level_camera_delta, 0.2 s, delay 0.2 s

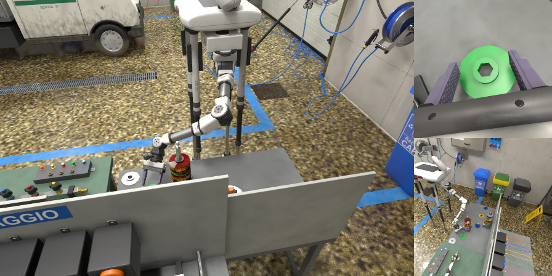R -311 1033 851, -21 62 -76, -96 1 27, 71. Base. Camera 1079, -1 65 76, 100 2 0

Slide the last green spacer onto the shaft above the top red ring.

R500523495500500500489 B500500500
